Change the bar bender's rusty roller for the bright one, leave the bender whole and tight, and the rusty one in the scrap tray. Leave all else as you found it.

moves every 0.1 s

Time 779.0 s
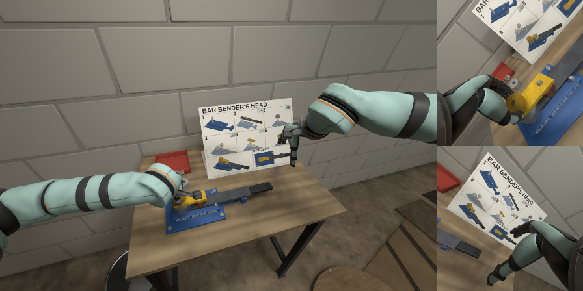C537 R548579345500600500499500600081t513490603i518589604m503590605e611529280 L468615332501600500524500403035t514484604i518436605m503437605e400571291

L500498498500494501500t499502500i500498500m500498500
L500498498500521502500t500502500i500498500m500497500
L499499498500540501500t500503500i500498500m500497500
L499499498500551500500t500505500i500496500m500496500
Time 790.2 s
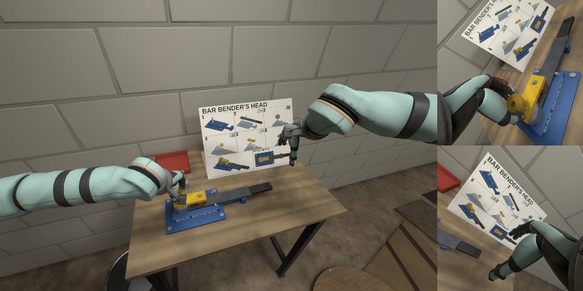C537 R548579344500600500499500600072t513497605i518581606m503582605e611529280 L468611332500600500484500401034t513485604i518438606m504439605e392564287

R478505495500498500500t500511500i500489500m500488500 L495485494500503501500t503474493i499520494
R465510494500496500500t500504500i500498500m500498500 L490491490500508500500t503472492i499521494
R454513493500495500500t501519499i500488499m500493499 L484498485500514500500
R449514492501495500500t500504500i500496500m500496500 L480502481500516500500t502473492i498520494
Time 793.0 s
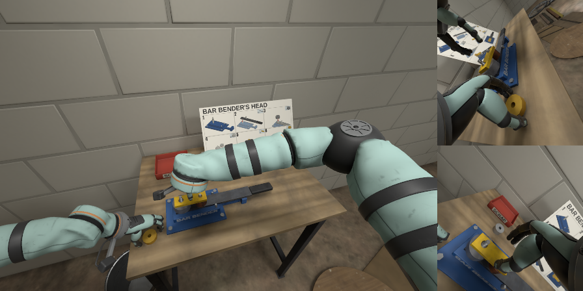C537 R476609334501600500474500596046t513510605i518569605m504569605e555545307 L447635311500600500429500429053t513494605i518428606m503428605e372568258

hold
hold
R501506499500499501500
R501514499
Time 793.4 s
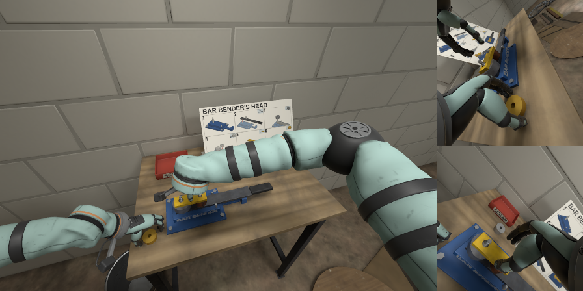C537 R476611334500600500473500596046t513510605i518569605m504569605e555546307 L447635311500600500429500429052t513493605i518428606m503428605e372568258

R501518500 L501499499
R501518500t500503500i500497500m500497500
R501516499t500508500i500492500m500492500
R501513499t500504500i500497500m500499500
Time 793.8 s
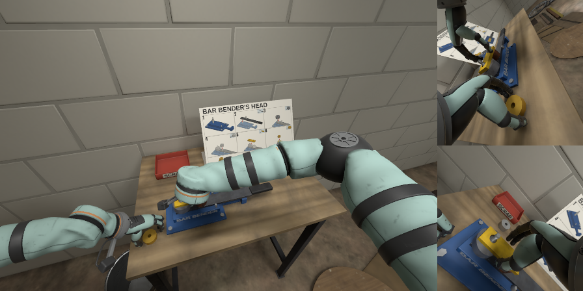C537 R476619334500600500473500596037t513515605i518564605m504564605e554551308 L447635311500600500429500429052t513493605i518428606m503428605e372568258

R501506499t501517497i500489499m500495499
R501501498t500503500i500501500m500500501
Rt499500500i500499500m500499500
Rt501515497i499488498m500495499
Rt503531489i499477494m500489497
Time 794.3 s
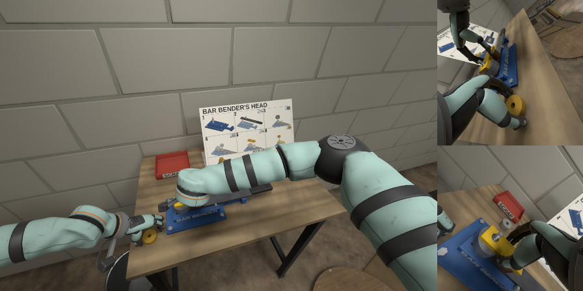C537 R476621334500600500473500596032t513519604i518564605m503564605e554553308 L447635311500600500429500429052t513493605i518428606m503428605e372568258

Rt505538482i499472490m500485495
hold
Rt505538482i500471490m501484495
Rt504535483i501472490m501485495 L501496499
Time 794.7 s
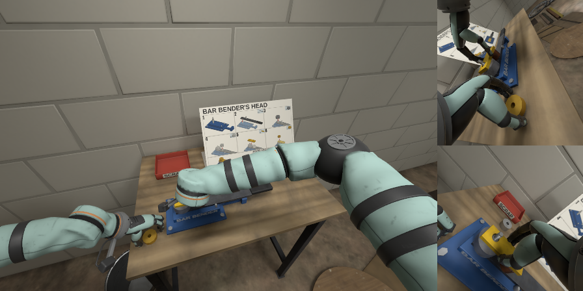C537 R476621334500600500473500596030t513521604i516563605m503563605e554553308 L447635311500600500429500429052t513493605i518428606m503428605e372568258

R502492499t503532486i501475492m501487496 L501486499
R501485499t502527489i500479494m500489497 L501474499
R501481498t502524492i499482496m500490498 L501463499
R501480498t502521493i499484496m500491498 L501456498
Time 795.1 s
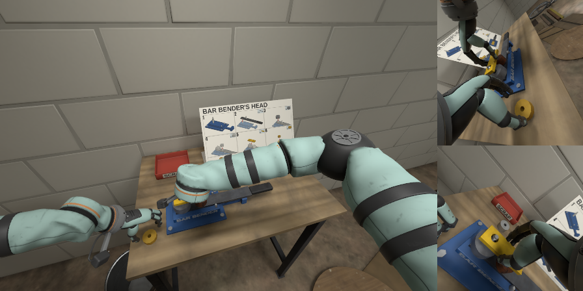C537 R476616334500600500473500596030t513520604i518562605m504563605e555549307 L447625311500600500430500429052t513493605i518428606m503428605e371561257

R502480499t502519495i499486497m500492498 L502453499
R505480499t501516495i499487497m500493498 L505455501500499500500
R515486499t501516496i499488497m500494498e515495500 L516470509500493500500
R527491499 L528486518500487500500
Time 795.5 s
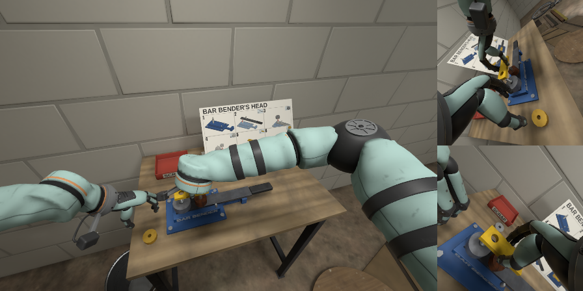C537 R479609334500600500473499596031t513519604i518562605m504563605e559545308 L450608313500600500433500426052t513493605i518428606m503428605e372553259

R540495499t502524492i500483495m500491497 L536496524500483500500
R550497498t503530489i500480494m500490497 L540500527500481500500
R554498497t504532488i499479494m500489497 L542502526501481500500
R554497496t504533487 L542502526502481500500
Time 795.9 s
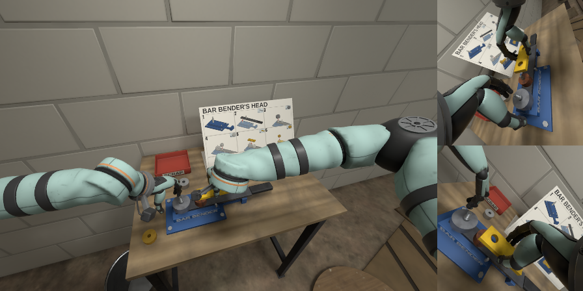C537 R499608333499600501473499596030t513519604i518561605m504562605e577543304 L466608324500600499455499411052t513493605i518428606m503428605e385561280

R553497496 L541502526501480500500
R551498497t503530489m500490497 L538503524501481500500
R541499498t503528490i500481495m500491497 L528506517501486500500
R528499498t503525492i500483496m500492498 L516508510501492500500
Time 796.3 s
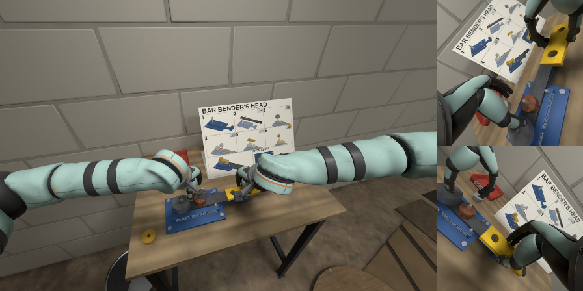C537 R519608333499600501473499596030t513519604i517562605m503562605e596541296 L481610334500600499480499402052t513493605i518428606m503428605e403565295

R514498498t502522493i500485496m501493498 L507506504501496500500
Rt502520494i500486497 L501502501
Rt501519495i500487497m500494498 L500500500
Rt501518495m500494498
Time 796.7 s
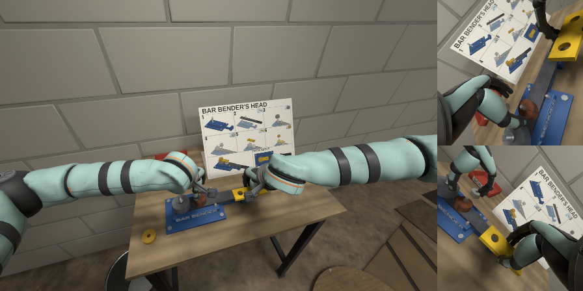C537 R523608333499600500473500596031t513519604i517562605m504562605e600541294 L484612336500600500484500401052t513493605i518428606m503428605e407566296

Rt501519495
Rt501522494i500485497m500493498
Rt502526491i500482495m500492497
Rt502528490m500491497
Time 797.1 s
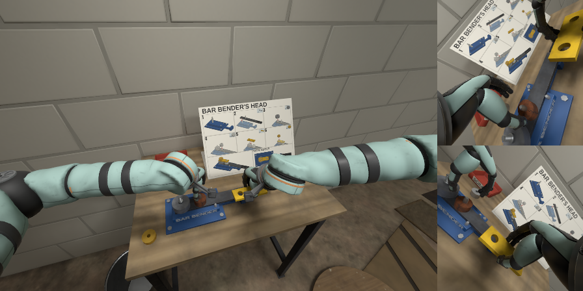C537 R523608333500600500473500596031t513519604i518562606m503562605e599541294 L484612336500600500484500401052t513493605i518428606m503428605e407566296

Rt503527491
Ri499482495
L499499498
R499498499
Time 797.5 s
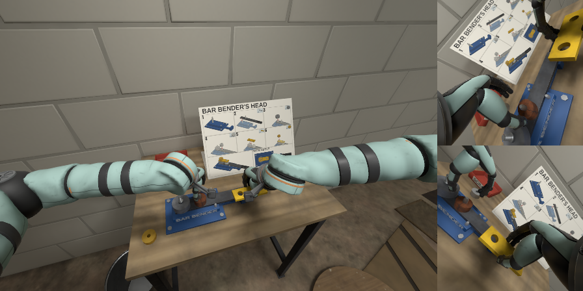C537 R523608333500600500473500596030t513519605i518561605m503562605e599541294 L484612336500600500484500401052t513493605i518428606m503428605e406567296

Rt502525492i500483496m501492498 L499498499
L499498499
hold
Rt502523493i499485496m500492498
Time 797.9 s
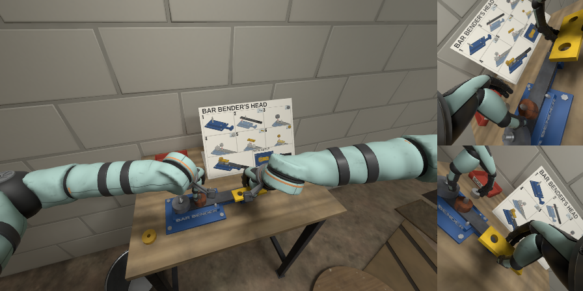C537 R523608333500600500473500596031t513519605i519561606m504562605e599541294 L483612336500600500484500401052t513493605i518428606m503428605e406566296

Rt502522493m500493498 L500503499
Ri499486496 L500512499
Rt503521494 L500518499
Rt503522493 L499519500
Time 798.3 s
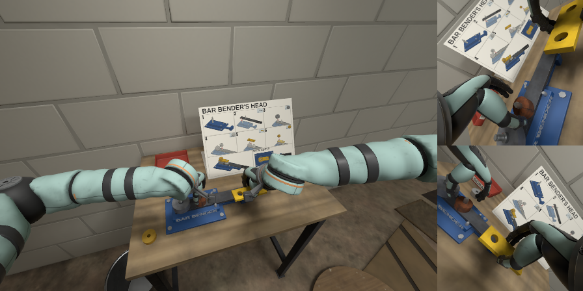C537 R523608333500600500473500596031t513519605i518561605m504562605e599541294 L484617336500600500484500401052t513493605i518428606m503428605e407570296

L499519500t500495500i500504500m500506500
Rt503524493i499484496m500492498 L500516499t500489500i500510500m500511500
Rt503526491i499483495 L500511498t500489500i500511500
Rm500491497 Lt500495500i500502500m500501500
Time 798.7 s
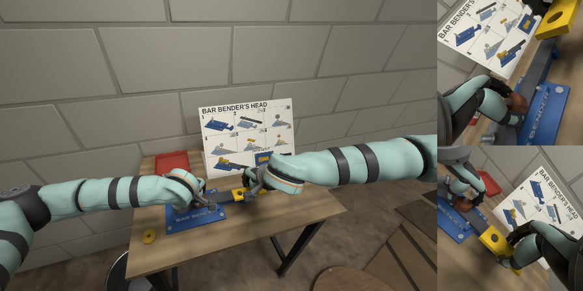C537 R523608333500600500473500596030t514519604i518562605m504562605e599541294 L483625336500600500484500401037t513485605i518435606m503436605e407575295

Lt501484496i500509498m500504498
Lt503469489i499519494m500510496
Lt504462484i499526492m501514496
Li499525492
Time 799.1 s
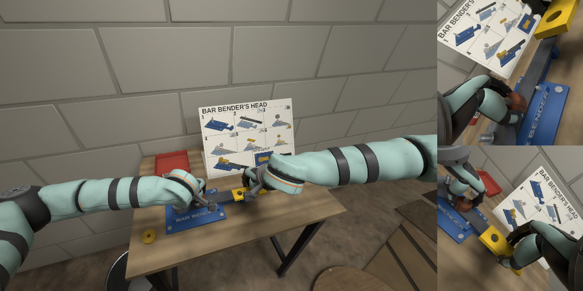C537 R523608333500600500473500596030t514519604i518562605m504562605e599541294 L483625336500600500484500401033t513482604i518436605m503436605e407575295

Lt504462483i499528491m501517495
Lt503464485i499526492
Lt502469488i500523494m500515496
Rt502525492m500492498 L499493499t501475492i501518496m501510498
